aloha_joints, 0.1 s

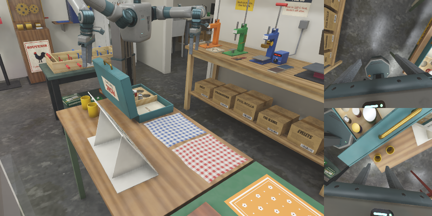R joints 36 131 -68 104 -67 68 -44, 155 -759 1112, -13 -4 -99, 32 -95 -1, 56. L joints 95 4 -88 83 -86 93 -101, 595 -90 1093, 0 0 -100, 0 -100 0, 128. Torso joints 782. Base. Camera 1106 -1729 1526, -37 79 -48, 90 43 2
[1.653, 0.071, -1.536, 1.453, -1.495, 1.620, -1.757, 1.00, 0.633, 2.288, -1.190, 1.823, -1.168, 1.186, -0.760, 0.44, 0.782, 0.000, 0.000, 0.000]

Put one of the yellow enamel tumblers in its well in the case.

[1.652, 0.071, -1.536, 1.451, -1.495, 1.620, -1.759, 1.00, 0.764, 2.265, -1.417, 1.778, -1.142, 1.019, -0.933, 0.44, 0.782, 0.000, 0.000, 0.000]
